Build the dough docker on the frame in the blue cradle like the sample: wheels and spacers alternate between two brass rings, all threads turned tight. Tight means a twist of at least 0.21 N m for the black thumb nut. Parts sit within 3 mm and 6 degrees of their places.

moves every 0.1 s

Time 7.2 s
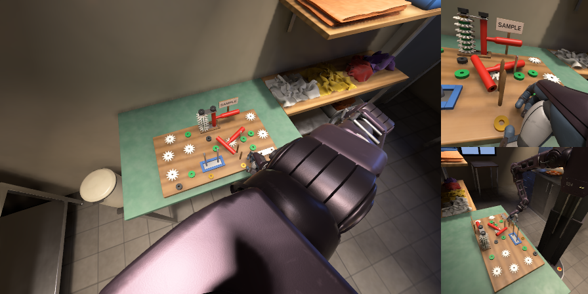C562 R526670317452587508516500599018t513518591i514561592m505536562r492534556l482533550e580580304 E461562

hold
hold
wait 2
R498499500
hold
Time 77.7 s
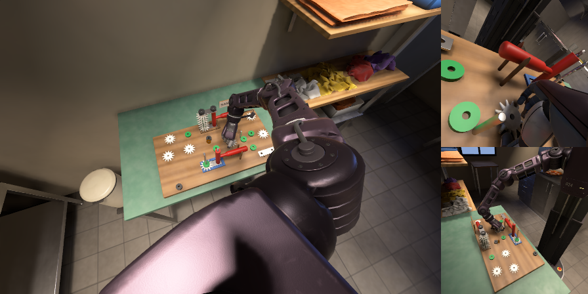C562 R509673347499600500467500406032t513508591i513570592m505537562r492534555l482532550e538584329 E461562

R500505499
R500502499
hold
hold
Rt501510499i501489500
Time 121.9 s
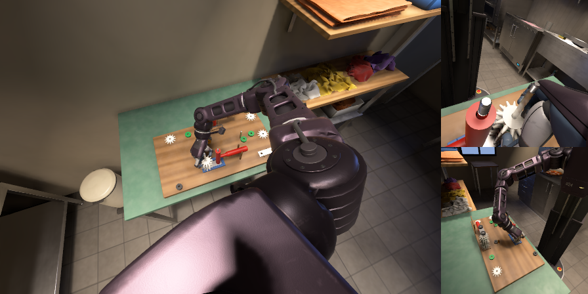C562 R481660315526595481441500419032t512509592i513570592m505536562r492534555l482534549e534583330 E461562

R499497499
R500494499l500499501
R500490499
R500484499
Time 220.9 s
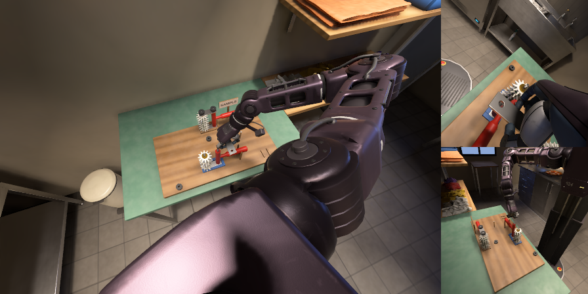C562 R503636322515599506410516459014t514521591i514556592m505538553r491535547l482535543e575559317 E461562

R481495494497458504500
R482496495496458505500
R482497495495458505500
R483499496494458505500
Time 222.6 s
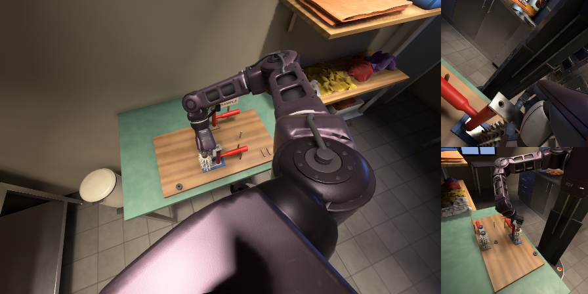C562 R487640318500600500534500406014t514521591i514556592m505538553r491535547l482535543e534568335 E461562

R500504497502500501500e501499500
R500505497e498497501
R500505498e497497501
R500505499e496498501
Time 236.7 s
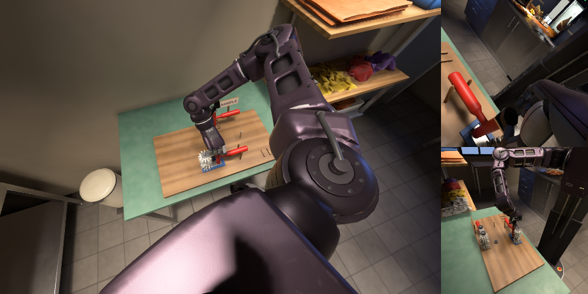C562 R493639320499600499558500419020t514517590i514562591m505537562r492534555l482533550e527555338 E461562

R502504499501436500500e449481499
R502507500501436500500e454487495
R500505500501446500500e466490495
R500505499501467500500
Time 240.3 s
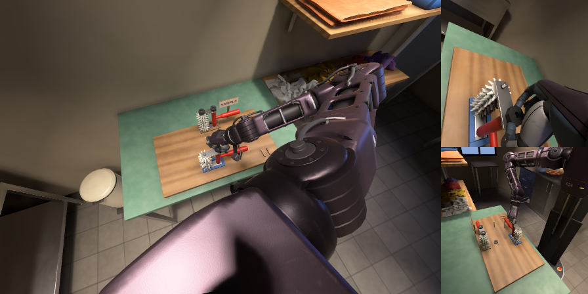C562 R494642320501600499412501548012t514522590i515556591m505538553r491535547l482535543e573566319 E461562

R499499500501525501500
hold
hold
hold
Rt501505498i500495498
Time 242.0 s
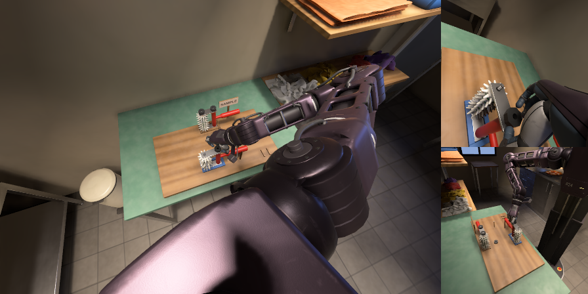C562 R494640320501600500411501545020t513516591i514562591m505537562r492533554l482534549e573565318 E461562

R499495500500459500500e500482504
R498496501500463501500r500501501e495486507
R498498501500466501500
R498500500500466500500r500500501l501499501
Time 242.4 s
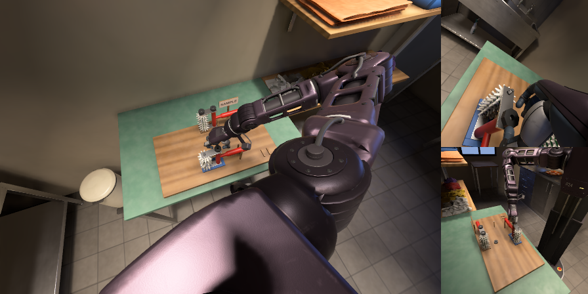C562 R493639320501600500400501495020t513516591i514562591m505537562r492534555l481534549e572559320 E461562

R499500499500464500500
R498500498499460500500
R498499497499457500500
R498499497499451500500
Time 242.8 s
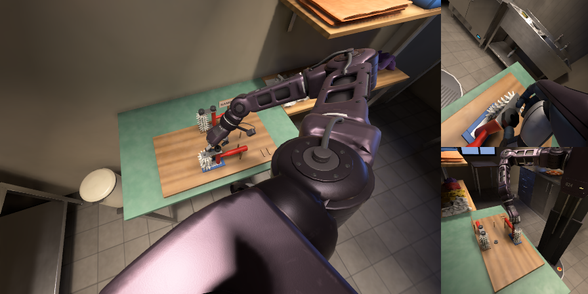C562 R493639320501600500412501453020t513516591i514562591m505537562r492533555l482533550e566560324 E461562

R499499497500443500500
R499500498500438500500e458507520
R499500499500437500500e453503520
R499500499500437500500e449497519
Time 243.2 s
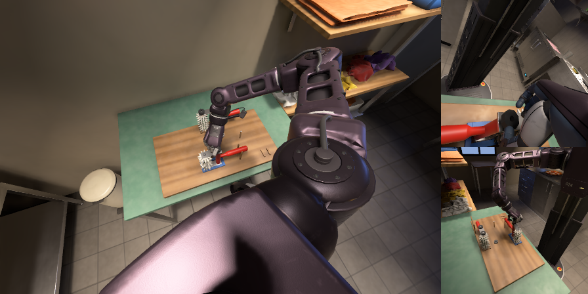C562 R493639320499600500479500402020t513516591i514562591m505537562r492533555l482533550e551563332 E461562

R499500498500437499500e444485518
R500500498501436499500e437474516
R501500500501437499500e439470511
R502501500501437499500e444476504
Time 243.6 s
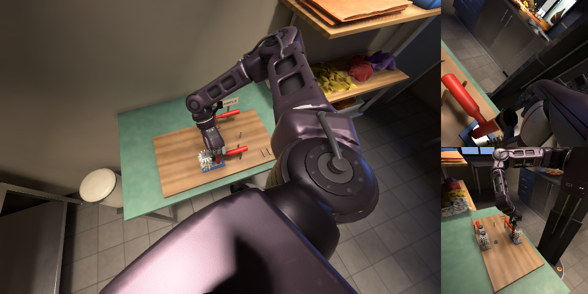C562 R493638319499600499560500420020t513516591i514562591m505537562r492533555l482533550e529555338 E461562

R502503500501437499500e450480500
R502505499501436499500e454486497
R501508499501440500500
R500505499500458500500
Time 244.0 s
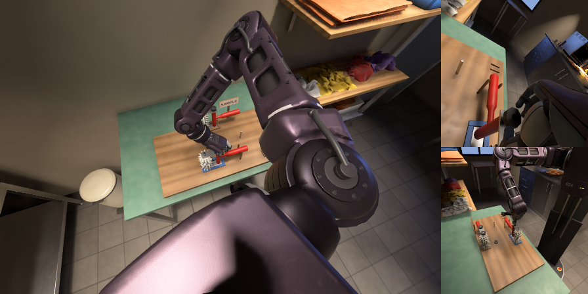C562 R494641320500600500600500491020t513516591i514562591m505537562r492533555l482533550e512550337 E461562

R499502499500481500500
R500500499
hold
hold
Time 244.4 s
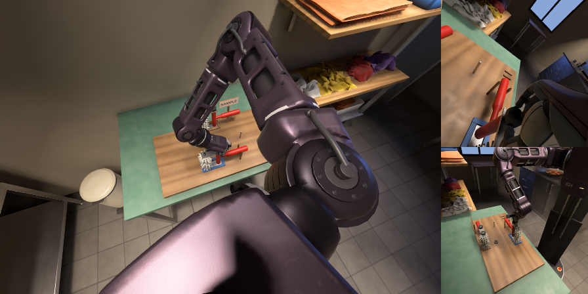C562 R494642320500600500600500508020t513516591i514562591m505537562r492533555l482533550e510550337 E461562

R500500499501501500500t501505500i501495501
R500501499501502500500
Ri501495500
Rt500498500i501495500
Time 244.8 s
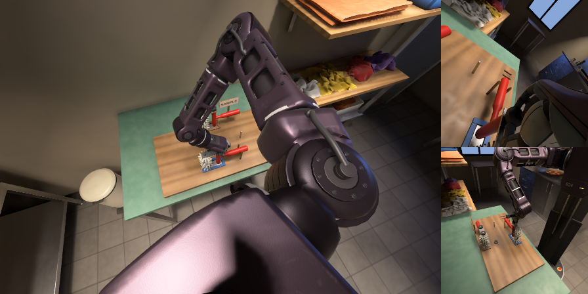C562 R494642320500600500600500506014t514520591i515557592m505537562r492533555l482533550e510551337 E461562

Rt500500499i500497499
R500500499500504500500t500505498i500495497m500500498r500500498l500500498
R499500499500524500500t501510497i501492496m500500497
R499500498500547500500r500500497l501500498e513497503
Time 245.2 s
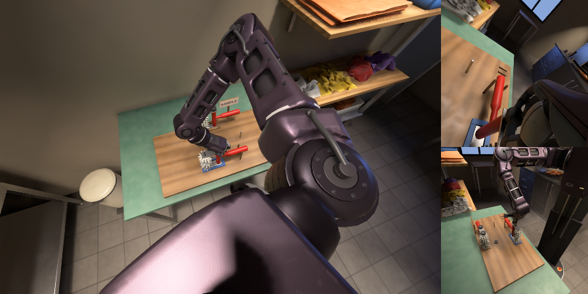C562 R494642320500600500599500486013t514521590i515555591m505537560r492533554l482533549e511551337 E461562

R499500498500561500500t502510497i502490496m500500497l501500498
R499499499500564500500r500500498e531502503
R499499499500565501500t501510497m500500497r500500498l500500498e547511502
R499500499500565501500r500500498l500500498e555515499
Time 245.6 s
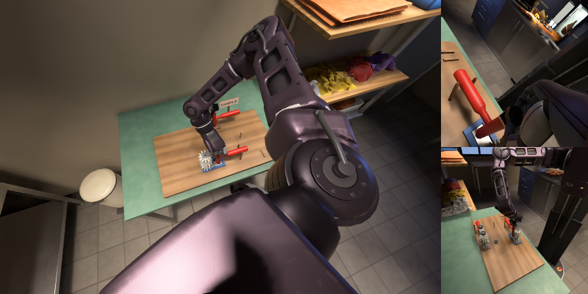C562 R494642320500600500554500416012t514522590i515555591m505537557r492533551l482533546e523552338 E461562

R499500499500564501500e564522493
R500500499500564500500m500500498r500500498l500500498
R500499500500564500500
R499500499500564500500
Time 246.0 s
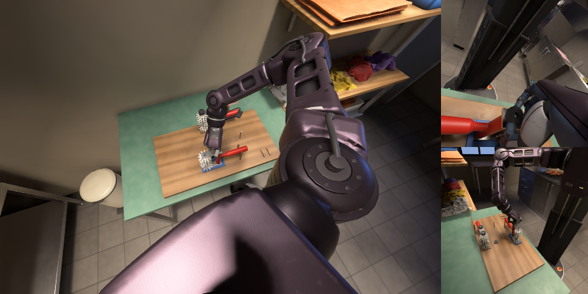C562 R493642320501600500470500405012t514522591i515556591m505537555r492533549l482533544e545558334 E461562

R500500499501565501500m500501498r500501499l500501499
R500500499501562501500
R500500499500552501500e536500481
R500500499500541501500
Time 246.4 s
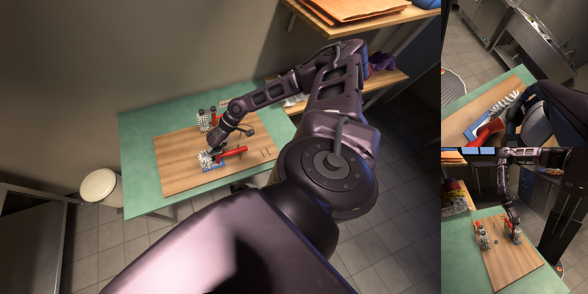C562 R493642321501600500412501453012t513522591i515556591m505538553r492534548l482534544e562558327 E461562

R500500499500534501500r499501499l500501499e520502487
R499500498501532501500
R499500498500531500500e516509487
R499500498500531500500
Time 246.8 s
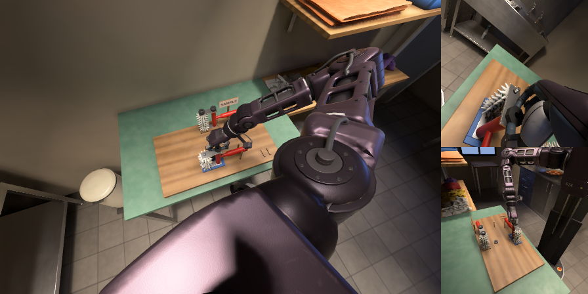C562 R493642321501600500401501488012t514522591i515556591m505538553r491535547l482535543e569559323 E461562

R500500498500532500500t502509496r500501499e513512488
R499500499501533500500
R500500499501541500500e505517492
R499500499501550501500
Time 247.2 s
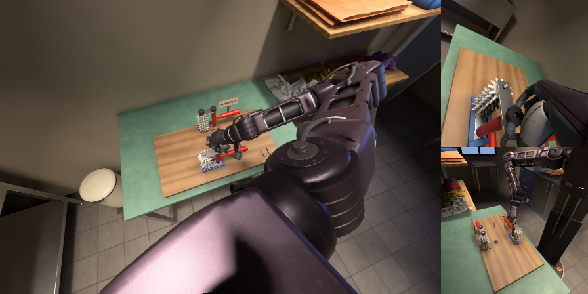C562 R494642320501600500409501542012t514522590i515556591m505538553r491535547l482535543e573564319 E461562

R499499499501542501500
R499499500501522501500
hold
hold
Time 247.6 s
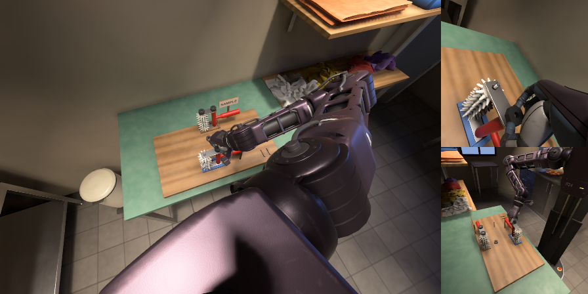C562 R494642321500600500425500566012t515522590i515556591m505538553r491535547l482535543e571569319 E461562

hold
Rt501506498i501493498
Rt500501500i500498500
Rt500498500i500501500
Rt500496500i500503499
R499500499t499495500i499505499m500500501r500500501l500500501
Rt499495500i499505500m500499504l500499503
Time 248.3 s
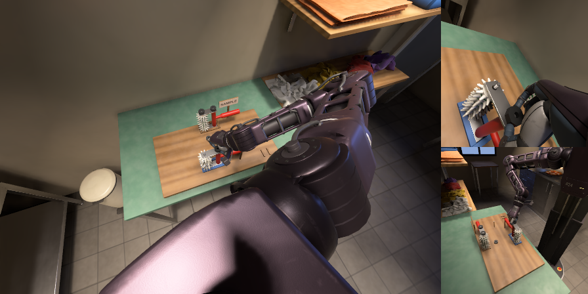C562 R494642321500600500425500566017t515519591i515559592m505538553r491535547l482535543e571569319 E461562

Rt499498500i499503500m500500505r500500504
Rm500500505r500499503l501499504
R499499499500498500500t500501500m500500505r500499506l500500503
R499496499500492500500m500499504r500499504
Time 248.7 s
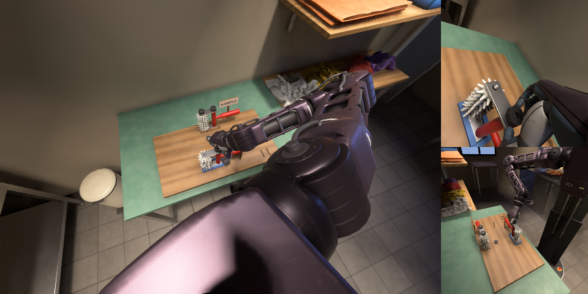C562 R494642320500600500424500566021t514516591i514562591m505537559r492534551l482534547e571569319 E461562

R499493499500483500500r500499504l500500501
R499493499500471499500r500500502l501500501
R499494499500461499500m500500501
R499495500499458500500l500500501e503482502
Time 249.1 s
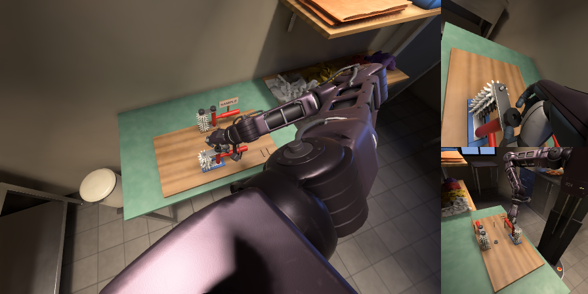C562 R494640320502600500407501536020t514516591i514562591m505537562r492534555l482534549e574564318 E461562

R499497500499461501500e496485506
R498498501500465501500
R498499500500466500500
R499500499500464500500
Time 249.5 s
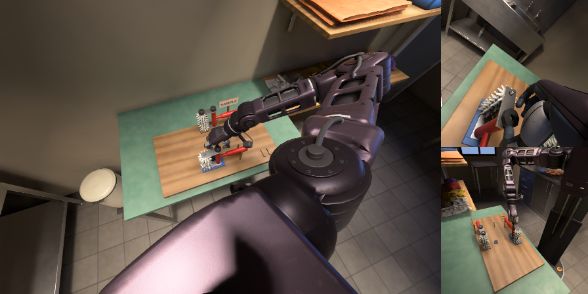C562 R494639321501600500401501487020t514516591i514562591m505537562r492534555l481534549e571560321 E461562

R498499498500460500500
R498499498499456500500
R498499498499450500500
R498500498499443500500
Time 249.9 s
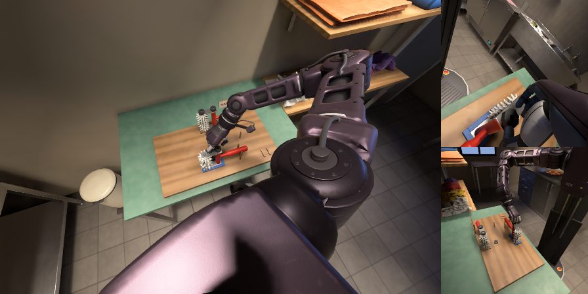C562 R493639320501600501425501434020t514516591i514562591m505537562r492534555l481534549e564562326 E461562

R498500498500439500500
R499499498500437500500e454505520
R500500497500436500500e449496520
R500500498500436499500e442482520
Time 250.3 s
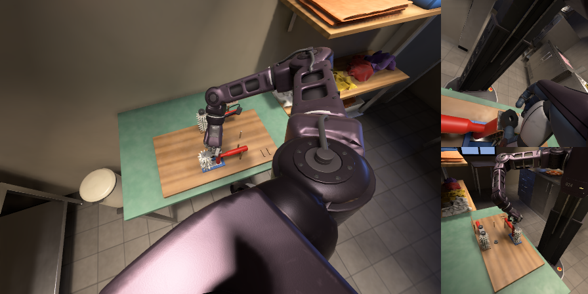C562 R493639319499600500498500400020t514516591i514562591m505537562r492534555l481534549e547564333 E461562

R500500499501437499500e437472517
R501499500501436499500e438472511
R502501500501437499500e441475505
R501503499501437499500e450481501
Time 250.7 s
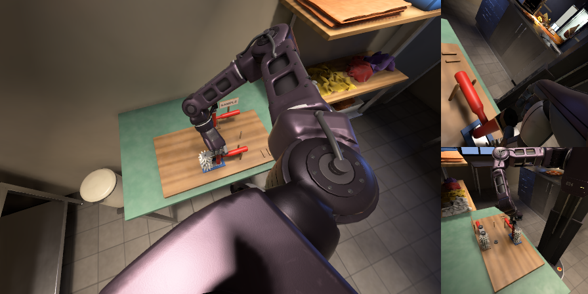C562 R494640319499600499573500432020t514516591i514562591m505537562r492534555l481534549e525555338 E461562

R502506499501436499500e450484498
R501506500501438499500e459489495
R500505499501456500500e470491495
R500503499500479500500e486498497
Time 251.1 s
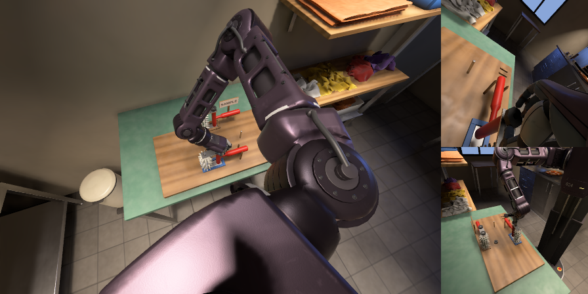C562 R494641320500600500600500503020t514516591i514562591m505537562r492534555l481534549e509549337 E461562

R500500499500495500500
hold
hold
R500500498500501500500t500505500i500495500l501499501
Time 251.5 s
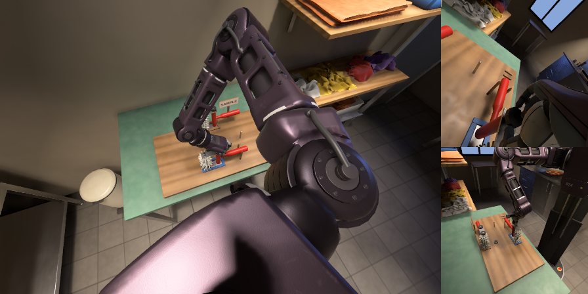C562 R494642320500600500600500508020t514516591i514562591m505537562r492534555l481534549e508549336 E461562

R500501498500502500500
Ri501495500
Rt500498499i501495500
R500500499i500499500
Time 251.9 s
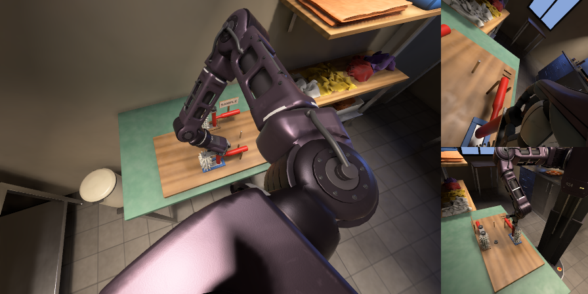C562 R494642320500600500600500506014t514520591i514557592m505537562r492534555l482533550e508549336 E461562

R500500499501504500500t500503499i500497499m500500499r500500499l500500499
R499500499501524500500t501508498i501493497m500500497r500500497l500500498
R499500498500547500500t501510498i502491496
R499500499500561500500m500500497l501500498
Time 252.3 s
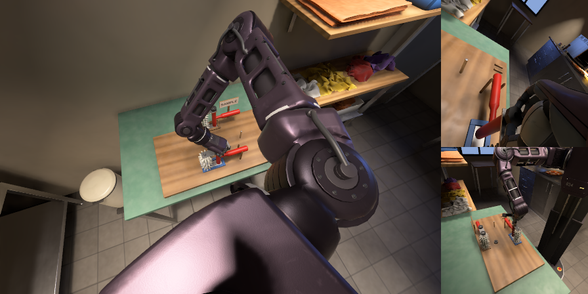C562 R494642320500600501597500476013t513521590i515555591m505537560r492534553l482533548e512551337 E461562

R499500499500564500500t502510497i502490496m500500497r500500498l501501498e537508503
R499500499500565500500t502510497r500500498
R499500499500565501500m500500497r500500498l500500498e553513498
R499500499500564501500r500500498l500500498e560518494
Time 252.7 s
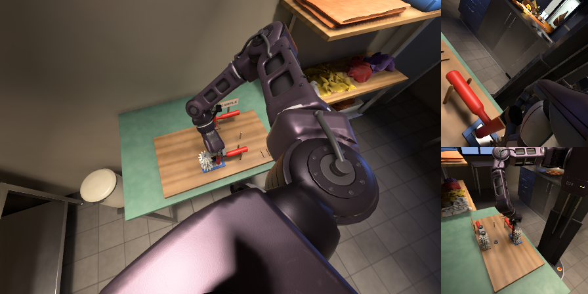C562 R494644320500600500545500410012t514522590i516555591m505537557r492534551l482534546e529556338 E461562

R500500499500564501500e563517489
R500500499500565500500m500500498r500500498l500500498
R500500499500565500500
R500500499500564500500
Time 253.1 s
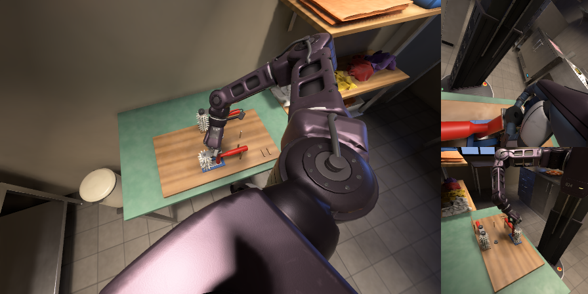C562 R493642320501600500461501408012t514522590i516556591m506537554r492534549l482534544e550558333 E461562

R500500499501563501500m500501499r500501499l500501499
R501500499501552501500
R500500499500540501500
R500500499500533501500
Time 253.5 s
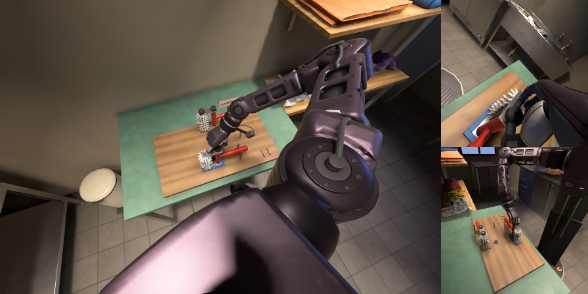C562 R493642321501600500409501458012t514522590i516556591m505538553r492535548l482534543e564557326 E461562

R500500498500531501500r500501499l500501500e516504488
R500500497500531501500
R500500497500531500500e518513485
R500500498501531500500
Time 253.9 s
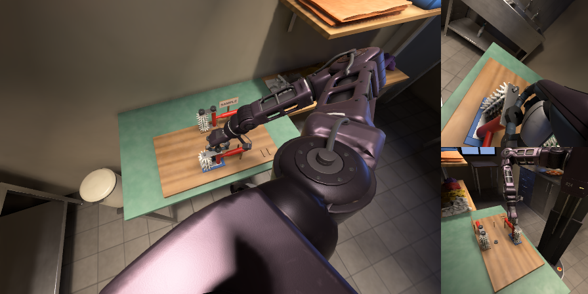C562 R494642320501600499400501499012t514522590i516556591m505538553r492536547l482535543e570560322 E461562

R499500499501532500500e511514489
R499501499501539500500
R499501499501548500500
R499499500502543501500
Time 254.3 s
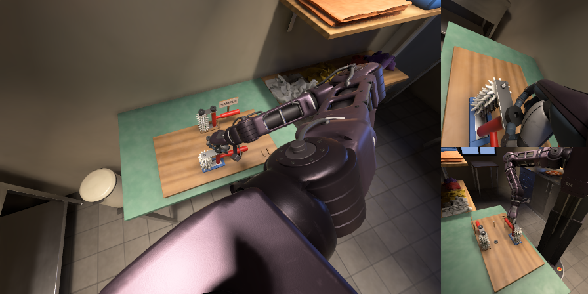C562 R494643320501600499413502549012t514522590i516556591m505538553r492536547l482535543e572566319 E461562

R498499500502525501500
R498500499501508501500
hold
hold
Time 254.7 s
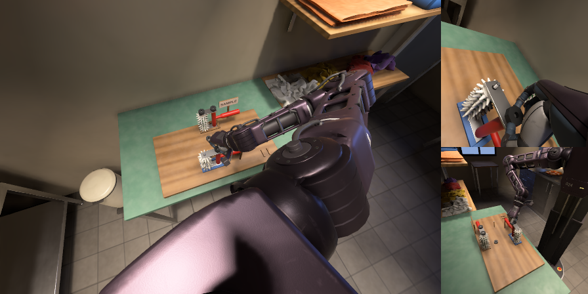C562 R494642321500600500425499567012t514522591i516556591m505538553r492536547l482535543e571569319 E461562

Rt502507497i500492497
Rt501502499i500497499
Rt500499500i500501500
Rt500496500i501503500
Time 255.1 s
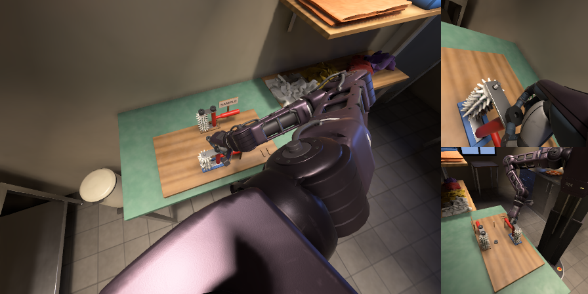C562 R494642320500600500425499566013t514521591i515557592m505538553r492536547l482535543e571569319 E461562

Rt499494501i500504500
Rt499494501i499505500m500499504r500500503l501498502
Rt500498500m500499506r500499503l500499502
Ri499501499m500499506r500500504l500499503
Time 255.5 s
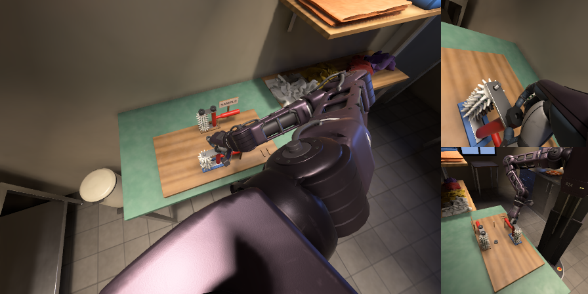C562 R493642320500600500425499566022t513515591i514562592m506537557r492535549l482534544e571569319 E461562

R500499500500499499500i499500500m500500505r500500503
R500496500500493500500r500500503
R499493499500485500500l501498503
R499493499500473499500m500500501r500500502
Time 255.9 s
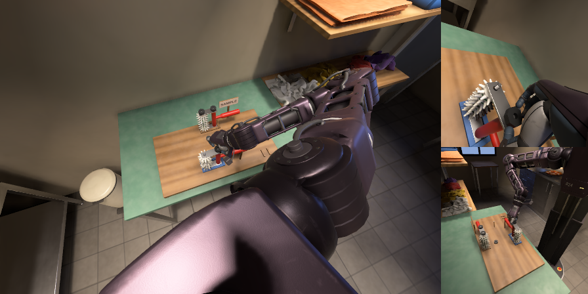C562 R494641320500600500419500559021t513516591i514562592m505537562r492535553l482533547e572567319 E461562

R499494499500463499500
R499495499499458500500l500500501
R499496500499461501500r500499501e497485505
R498498500500464501500e495489507
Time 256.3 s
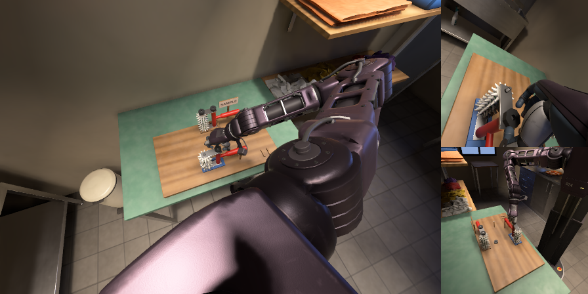C562 R494639320501600500401501512021t513516591i514562592m505537562r492535554l482532549e573561319 E461562

R498499500501467500500l500501501
R499500499500465500500r500500501
R499500499500462500500
R498499498499459500500
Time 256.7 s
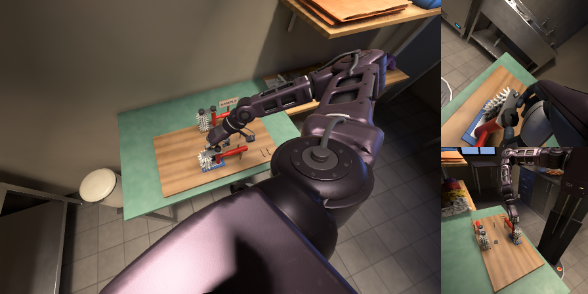C562 R494639321501600501406501466021t513516591i514562592m505537562r492534556l482533550e569560322 E461562

R498499497499454500500
R498499498499447500500
R498500498500441500500e461508520
R498500498500437500500
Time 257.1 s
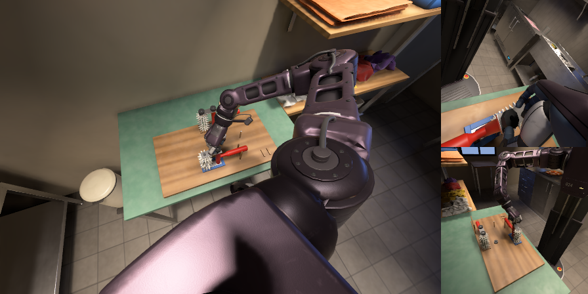C562 R493639320500600500449500414021t513516591i514562592m505537562r492534556l482533550e558563329 E461562

R499500498500436499500e452502519
R500500498500437499500e445490519
R500500498501437499500e439476518
R501499499501437499500e441473513
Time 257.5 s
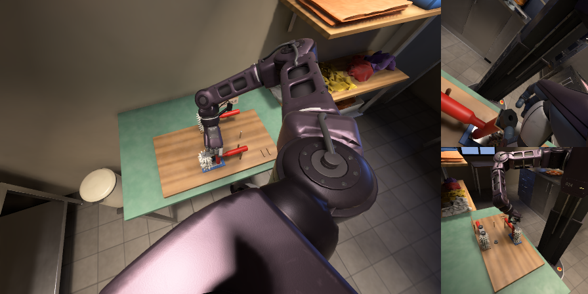C562 R493639319499600500531500405021t513516591i514562592m505537562r492534556l482533550e538560336 E461562

R502500500501436499500e441476507
R502502500501437499500e444479502
R502505500501437499500e452482499
R501507499501438499500e455487496
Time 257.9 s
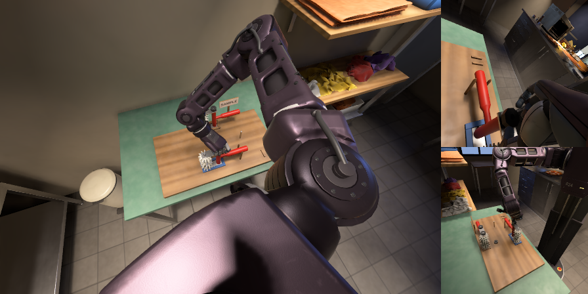C562 R494640320500600500592500460021t513516591i514562592m505537562r492534556l482533550e517551338 E461562

R500506499501448499500e462488494
R500504498500470500500e475491495
R500501499500489500500e491495498
hold
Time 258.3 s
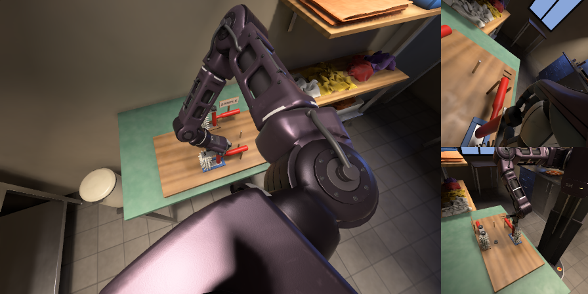C562 R494642320500600500600500507021t513516591i514562592m505537562r492534556l482533550e507547336 E461562

hold
R500500499500502500500t501505500i501495500
R500501498
R500501498500502500500i501495500
